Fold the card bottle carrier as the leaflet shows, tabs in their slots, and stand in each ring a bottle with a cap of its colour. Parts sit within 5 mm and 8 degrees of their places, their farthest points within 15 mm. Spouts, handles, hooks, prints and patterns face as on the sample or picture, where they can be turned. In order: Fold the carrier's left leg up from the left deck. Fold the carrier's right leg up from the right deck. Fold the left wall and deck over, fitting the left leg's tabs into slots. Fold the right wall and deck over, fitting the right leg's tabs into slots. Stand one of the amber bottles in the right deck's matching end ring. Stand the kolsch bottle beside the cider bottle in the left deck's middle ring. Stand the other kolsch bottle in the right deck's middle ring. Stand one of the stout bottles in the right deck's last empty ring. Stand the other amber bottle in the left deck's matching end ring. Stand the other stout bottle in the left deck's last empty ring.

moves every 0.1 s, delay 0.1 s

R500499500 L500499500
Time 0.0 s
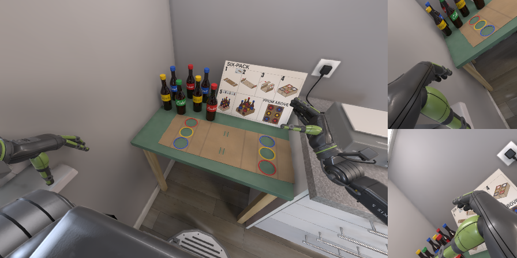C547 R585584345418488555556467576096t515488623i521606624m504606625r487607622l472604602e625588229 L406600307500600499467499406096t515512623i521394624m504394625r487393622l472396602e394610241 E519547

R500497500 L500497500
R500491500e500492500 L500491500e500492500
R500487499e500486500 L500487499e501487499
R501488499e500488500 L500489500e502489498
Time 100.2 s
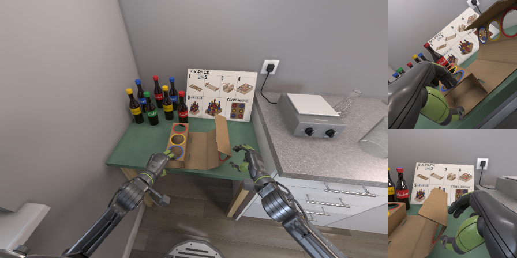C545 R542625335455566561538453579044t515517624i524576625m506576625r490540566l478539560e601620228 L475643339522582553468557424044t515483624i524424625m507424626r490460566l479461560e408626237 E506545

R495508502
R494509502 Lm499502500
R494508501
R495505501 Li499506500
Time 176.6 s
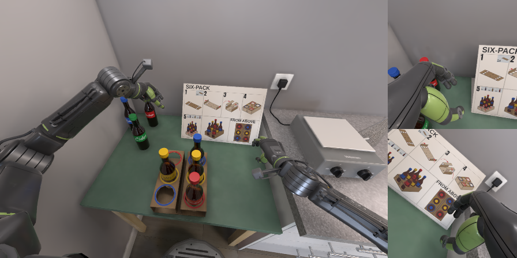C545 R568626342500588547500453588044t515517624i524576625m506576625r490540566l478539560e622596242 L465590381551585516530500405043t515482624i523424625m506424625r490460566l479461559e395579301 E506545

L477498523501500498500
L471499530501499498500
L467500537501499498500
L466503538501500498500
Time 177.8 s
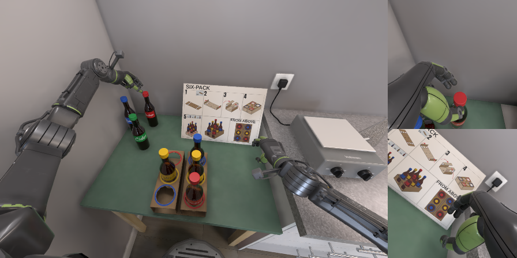C545 R568626341500588547500453588044t515517624i524576625m506576625r490540566l478539560e622596242 L434595418555582516529499404043t515482624i523424625m506424625r490460566l479461559e409572311 E506545

hold
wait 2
L501499499
L502499499
hold
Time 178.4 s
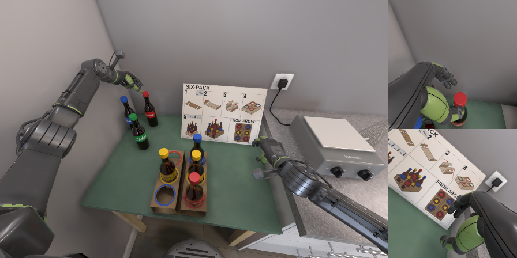C545 R568626341500588547500453588044t515517624i524576625m506576625r490540566l478539560e622596242 L434595418555582517530500405043t515482624i523424625m506424625r490460566l479461559e409572312 E506545

hold
hold
L502505499
L504512500t500499500m500501500
L506520501t500494499i500502500m500503499
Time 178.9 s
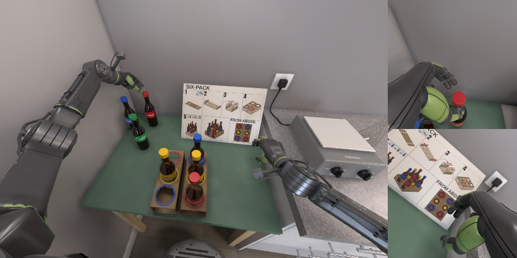C545 R568626341500588547500453588044t515517624i524576625m506576625r490540566l478539560e622596242 L435597418555582517530500405043t515482624i523424625m506424625r490460566l479461559e409573312 E506545

L506524501t500495500i500504500m500505500
L504522500t500496500i500504500m500505500
L502517499t500497500i500504500m500504500e502505499
L502509499t500497500i500504500m500505500
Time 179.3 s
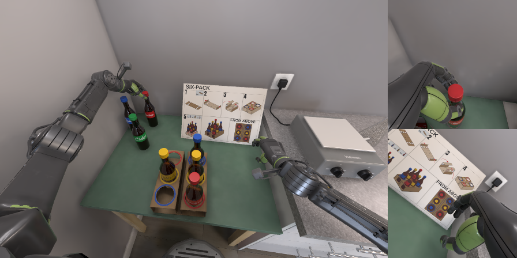C545 R568626341500588547500453588044t515517624i524576625m506576625r490540566l478539560e622596242 L437607419555582517530500404033t515477624i523428625m506429625r490460566l479461559e411577312 E506545

Lt500497500i500504500m500505500
Lt500497500i500504500m500505500
Lt500497500i500504500m500499500
Lt500497500i500504500m500499500
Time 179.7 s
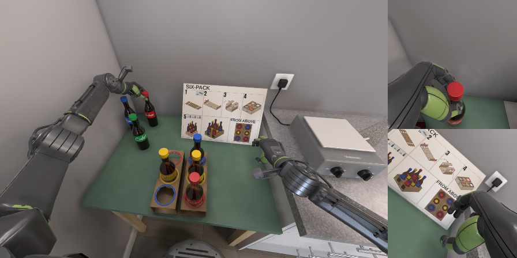C545 R568626341500588547500453588044t515517624i524576625m506576625r490540566l478539560e622596242 L438608419555582517530500404025t515473624i523433625m506434625r490460566l479461559e411577311 E506545

Lt500497500i500504500
L500498498t500496500i500499500
Lt500497499i500502499m500502499
Lt501490497i499506498m500506498r500499498l500500498
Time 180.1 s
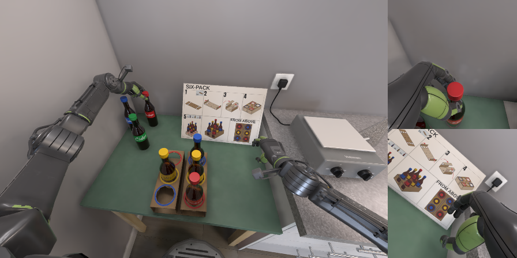C545 R568626341500588547500453588044t515517624i524576625m506576625r490540566l478539560e622596242 L438608419555582517530500404023t515471624i524434626m506432625r490460566l479461559e411577311 E506545

Lt501484495i499511497m500509497r500500497l501500497
Lt502483494i498511497m499509497r500500497
Lt501489497i499508498m499505498r500500497l501499497
Li499507498r500500497
Lr500500497l500500498
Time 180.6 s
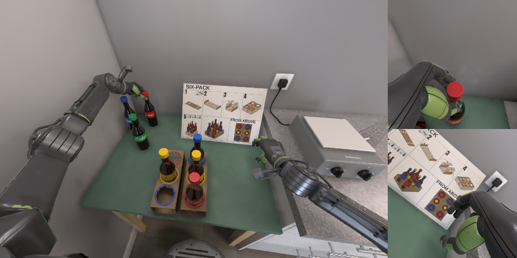C545 R568626341500588547500453588044t515517624i524576625m506576625r490540566l478539560e622596242 L438608419555582517530500404019t515470624i523436625m506435625r490460562l479461556e411577311 E506545

Lr500500497l500500498
hold
L500498498r500499498l500499498
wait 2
Lt502488497r500499499l500499499
hold
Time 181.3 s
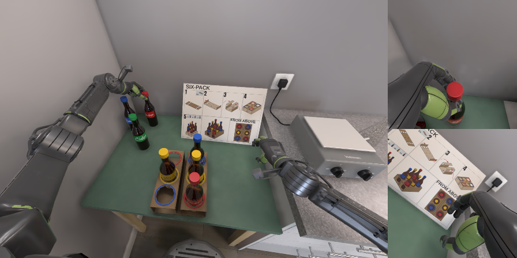C545 R568626341500588547500453588044t515517624i524576625m506576625r490540566l478539560e622596242 L438608419555582517530500404020t515470624i524436625m506435624r490459557l478459552e411577311 E506545

hold
Lm500505499r499499499
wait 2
L500494499
L500489499
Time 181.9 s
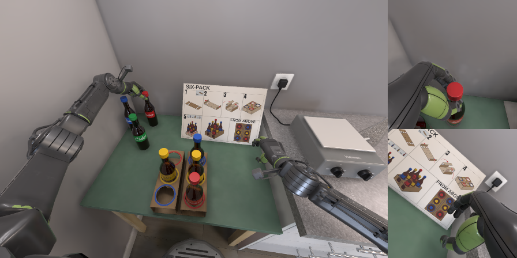C545 R568626341500588547500453588044t515517624i524576625m506576625r490540566l478539560e622596242 L437608419555582517530500404020t515470624i524436625m506435625r490458556l478459551e411577311 E506545

L501481498t502487496i499508498r500499499
L500472498t503485495m500506497
L499463498t503483494i498510497m500507497
L501459497t503482494m500508497
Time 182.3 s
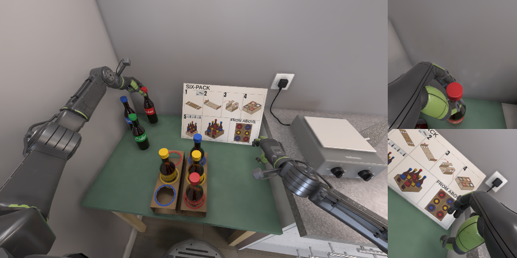C545 R568626341500588547500453588044t515517624i524576625m506576625r490540566l478539560e622596242 L437598419555582517530499405019t515470624i524436625m506435625r490457556l478459551e410573312 E506545

L505462492t503481494i498511497m500509497
L510470486
L517481476500499500500
L524490468
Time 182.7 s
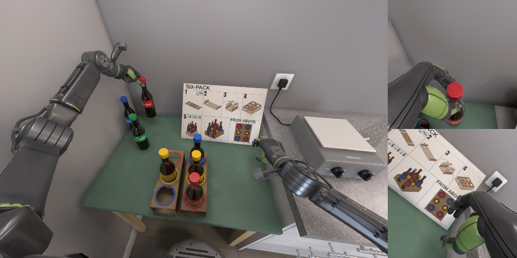C545 R568626341500588547500453588044t515517624i524576625m506576625r490540566l478539560e622596242 L442586413554582517531500405019t514470624i523436625m506435625r490457556l478459551e406571310 E506545

L528496463500499500500e481510485
L529497462500499500500e483507486
L530497462500499500500e487506488
L530497462500499499500e491506491
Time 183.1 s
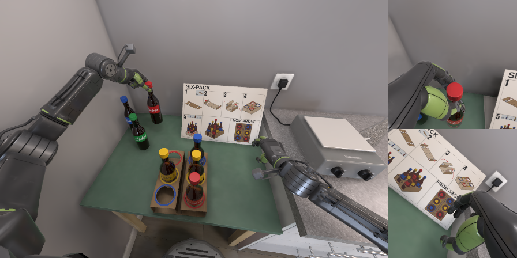C545 R568626341500588547500453588044t515517624i524576625m506576625r490540566l478539560e622596242 L454586397554582519533500406019t515470624i523436625m506435625r490457556l478459551e398575303 E506545

L530498462500499499500e494505493
L530498462500499500500
L529497463500499500500
L528498464499499500500
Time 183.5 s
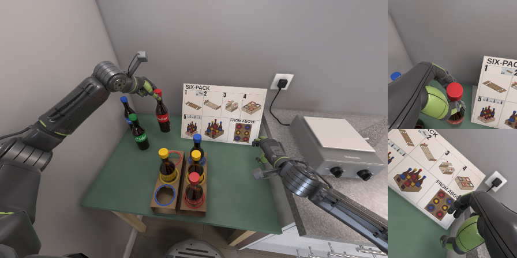C545 R568626341500588547500453588044t515517624i524576625m506576625r490540566l478539560e622596242 L465586383554582521535501406019t515470624i523436625m506435625r490457556l478459551e395577301 E506545

L526497465499499500500
L524497467500499500500
L521498472
L516498479
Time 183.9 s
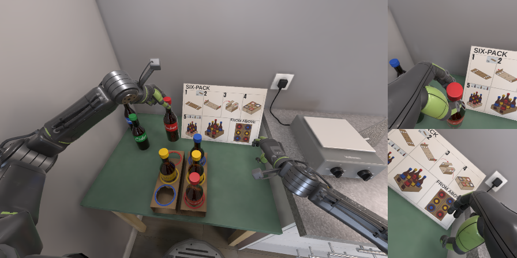C545 R568626341500588547500453588044t515517624i524576625m506576625r490540566l478539560e622596242 L476586368553582522537500407019t515470624i523436625m506435625r490457556l478459551e397579302 E506545

L510498486500500500500
L506498491
hold
L500497498
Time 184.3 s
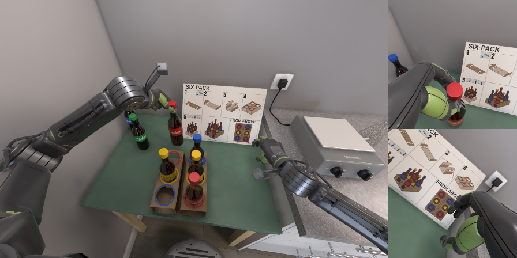C545 R568626341500588547500453588044t515517624i524576625m506576625r490540566l478539560e622596242 L480586363553582522537500407019t515470624i523436625m506435625r490457556l478459551e399580303 E506545

hold
L499497498500500500500
B499500500
L499497499 B490500500
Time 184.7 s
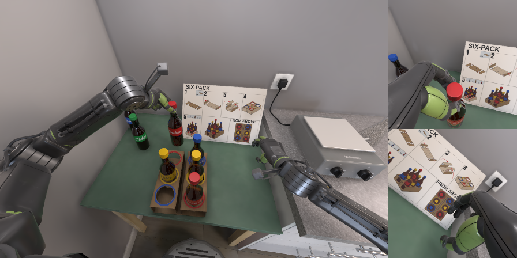C545 R568626341500588547500453588044t515517624i524576625m506576625r490540566l478539560e622596242 L480586363553582521537500407019t515470624i523436625m506435625r490457556l478459551e399580303 E506545

B475500500
B462500499
B457500499
B462500500
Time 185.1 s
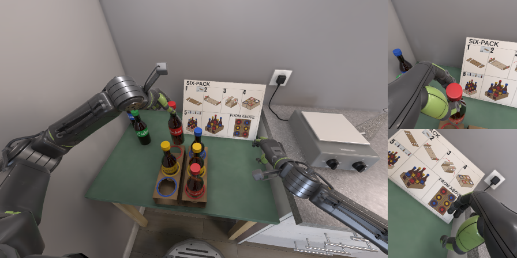C545 R567626340500588547500453588044t515517624i524576625m506576625r490540566l478539560e622596242 L480586361553582521537500407019t514470624i523437625m506435625r490457556l478459551e399580303 E506545

B476500500
hold
hold
hold
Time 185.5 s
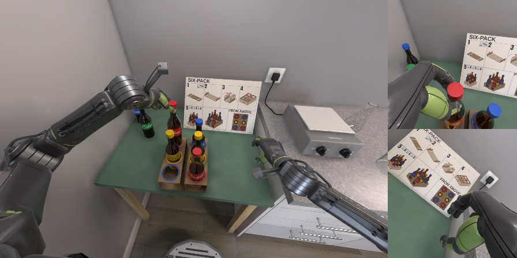C545 R568626343500588547500453588044t515517624i524576625m506576625r490540566l478539560e622597244 L481586365553582521537500407019t515470624i523436626m506436625r490457556l478459551e400580305 E506545

hold
hold
hold
hold
